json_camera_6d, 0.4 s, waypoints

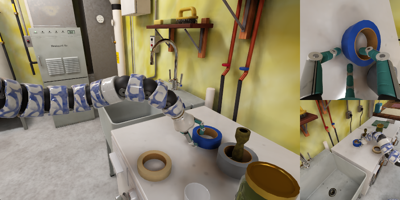R 194 162 718, 55 68 48, 65 1 -76, 52, tips 0 -34 146, 30 17 146, -29 17 146. Camera 465, -1 -92 -40
{"arm": {"position": [0.194, 0.162, 0.718], "rotation": [0.524, -0.731, 0.437, 0.650, 0.012, -0.760], "gripper": 0.052, "thumb": [0.000, -0.034, 0.146], "index": [0.030, 0.017, 0.146], "middle": [-0.029, 0.017, 0.146]}}

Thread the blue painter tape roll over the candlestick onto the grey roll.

{"arm": {"position": [0.194, 0.162, 0.718], "rotation": [0.524, -0.732, 0.436, 0.649, 0.011, -0.761], "gripper": 0.030, "thumb": [0.000, -0.023, 0.146], "index": [0.019, 0.011, 0.146], "middle": [-0.019, 0.011, 0.146]}}
